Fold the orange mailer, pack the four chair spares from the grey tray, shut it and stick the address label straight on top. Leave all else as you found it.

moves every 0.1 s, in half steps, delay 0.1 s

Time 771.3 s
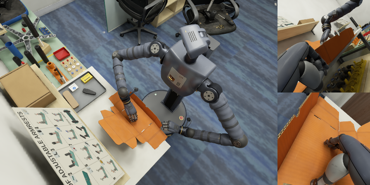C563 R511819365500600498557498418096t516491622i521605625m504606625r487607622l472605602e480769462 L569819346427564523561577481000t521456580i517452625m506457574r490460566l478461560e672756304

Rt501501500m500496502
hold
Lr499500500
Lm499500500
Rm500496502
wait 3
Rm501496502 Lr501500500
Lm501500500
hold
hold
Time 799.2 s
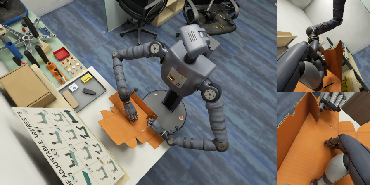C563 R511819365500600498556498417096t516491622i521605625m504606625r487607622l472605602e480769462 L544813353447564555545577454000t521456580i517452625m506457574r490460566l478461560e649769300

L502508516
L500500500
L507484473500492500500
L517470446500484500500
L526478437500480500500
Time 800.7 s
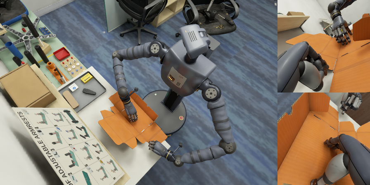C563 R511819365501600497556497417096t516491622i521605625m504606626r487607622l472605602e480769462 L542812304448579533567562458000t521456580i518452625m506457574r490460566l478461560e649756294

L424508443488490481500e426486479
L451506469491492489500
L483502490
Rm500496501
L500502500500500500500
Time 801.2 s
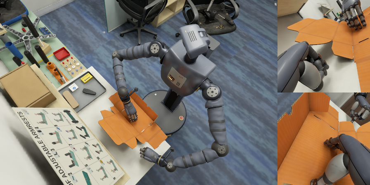C563 R511819365501600497556497417096t516491622i521605625m504606626r487607622l472605602e480769462 L532813296453585526574553459000t521456580i518452625m506457574r490460566l478461560e639754291

hold
hold
L500500500
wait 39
Rt500501501
hold
hold
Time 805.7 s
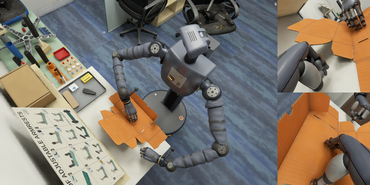C563 R511819365500600498556498417096t516491623i521605625m504606625r487607622l472605602e480769462 L532813296454585526574553459000t521456580i518452625m506457574r490460566l478461560e639754291

Rt500501500
hold
hold
hold
hold
hold
Rm500497502
hold
hold
hold
hold
Rm500497501
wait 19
L484512524502504504500
L473522549505508508500
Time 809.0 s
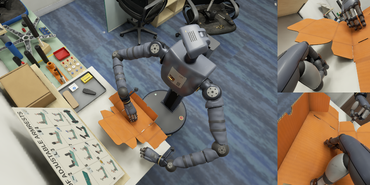C563 R511819365500600497556498418096t516491622i521605625m504606625r487607622l472605602e480769462 L531814298453584527573554458000t521456580i518452625m506457574r490460566l478461560e638755291

L486518558509512511500
L507506554512512517500
Rm500497501 L525494550512512519500
L531482549514510519500
Rt500501500 L521474550514508517500i499500500
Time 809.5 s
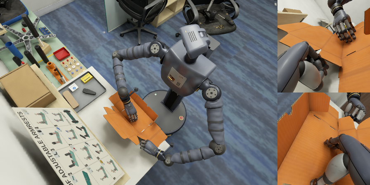C563 R511819365500600498556498418096t516491622i521605625m504606625r487607622l472605602e480769462 L533814313445573540559568457000t521456580i518452625m506457574r490460566l478461560e641763295

Rm500498501 L507470550512504515500
L491474551507500511500
L479484552505498508500
L469492547504494504500
L462502540502492502500i499497501
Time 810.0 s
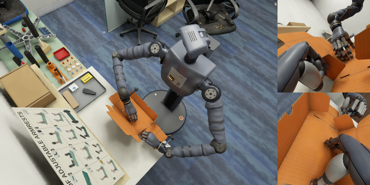C563 R511819365500600498556498417096t516491622i521605625m504607625r487607622l472605602e480769462 L530808327438565544553576463000t521456580i518454624m506457574r490460566l478461560e643767297

L461510530500490500500
L462516518500488500500i499497501
L465518510500488500500
L472520503500490500500
L484512498500494500500
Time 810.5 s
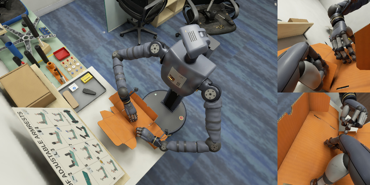C563 R511819365500600498556498417096t516491622i521605625m504607625r487607622l472605602e480769462 L520811332434564538556577468000t521456580i517451625m506457574r490460566l478461560e638774300

L498504496
Rm500497502 L523486486500506500500
L550474473500514500500
L558478462498514500500
L558490462496512502500i500501500
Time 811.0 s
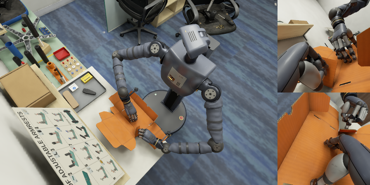C563 R511819365500600497556498418096t516491622i521605625m504607625r487607622l472605602e480769462 L529808327436564542553576464000t521456580i517451625m506457574r490460566l478461560e644768298

L561498472490504505500
L565504483482494506500i500501500
Rm500497501 L570506499479488508500
L571506511475484513500
L572506515473482513500
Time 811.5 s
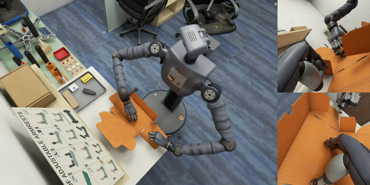C563 R511819365501600498556498418096t516491622i521605625m504606625r487607622l472605602e480769462 L547808324429565527550573454000t521456580i517453624m506457574r490460566l478461560e663762301

L572506513473482511500
L572506513473482513500
L570508515475482513500
L566516515481482514500
L562524516487486515500
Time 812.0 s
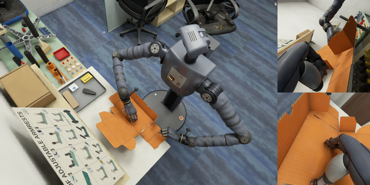C563 R511819365500600498556498417096t516491622i521605625m504607625r487607622l472605602e480769462 L567810327420559498551568447000t521456580i517453624m506457574r490460566l478461560e682754311

L556536518500490518500
L548550519510494521500
L544558520518498522500
L540562522524500522500
L538564522526500523500e485568536
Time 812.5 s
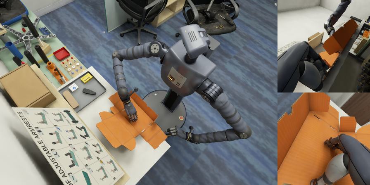C563 R511819365500600498556498417096t516491622i521605625m504607625r487607622l472605602e480769462 L580822332410543499539582458000t521456580i517453624m506457574r490460566l478461560e686764321

L536560522524500522500
L522536514515500513500
hold
hold
hold
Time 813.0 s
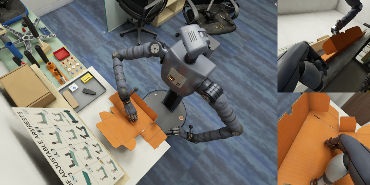C563 R511819365500600498556498417096t516491622i521605625m504607625r487607622l472605602e480769462 L585830336405532503530590468000t521456580i517453624m506457574r490460566l478461560e683773326

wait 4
Lt500500501i500497501
Lt500499510i499486503m499500507r500501503
Rm500496502 Lt497513534i499470505m498490530r500502519l501503510
Lt495539542i501452501m498462546r498480547l499494534
Lt495551530i503454497m498441539r497445551l496464547
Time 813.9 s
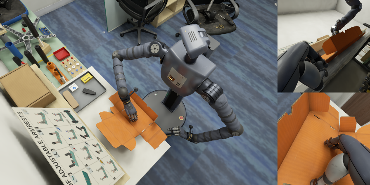C563 R511819365500600497556498418096t516491622i521605625m504606625r487607622l472605602e480769462 L585830335406533503530590468002t519461605i516433629m505453596r490463579l479464567e683773326

Rt501501500 Lt497541510i505471496m500449519r498440533l492437531
Lt499522498i503488497m500477503r500458508l496445507
Lt500509498m500491500r500480499l499472494
Lr500490498l501490495
Lm500496500
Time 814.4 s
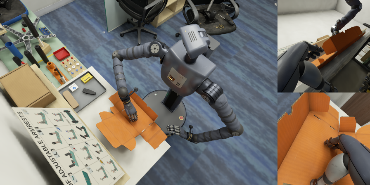C563 R511819365501600497557497418096t516491622i521605625m504606625r487607622l472605602e480769462 L585830335406533503530590468096t515512623i521394624m504396626r488397622l473402606e683773326

Ll499494497
Rm500496501 Lr500499500
hold
hold
hold
hold
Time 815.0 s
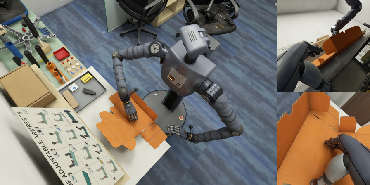C563 R511819365501600497557498418096t516491622i521605625m504607625r487607622l472605602e480769462 L585830335406533503530590468096t516512623i521394624m504393626r488393621l472395602e683773326

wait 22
Rm500496502
hold
hold
hold
hold
hold
hold
hold
hold
hold
hold
hold
hold
Rt500501500
hold
Rm500496501
hold
hold
hold
hold
hold
hold
hold
hold
hold
hold
Rm500495502
hold
hold
hold
hold
hold
hold
hold
hold
hold
hold
hold
hold
hold
hold
hold
hold
hold
Rm500495501
hold
hold
hold
hold
hold
hold
hold
hold
Rm500495502
hold
L498510498502500502500t499496501m500501499r500504500l500503502
L496530498507500505500t499491503i500503501m500502500
L492544497509500509500t500495501i500504501m500505500r500505500l500503502
L489544495509500507500i500504501m500505500r500504500l500503502
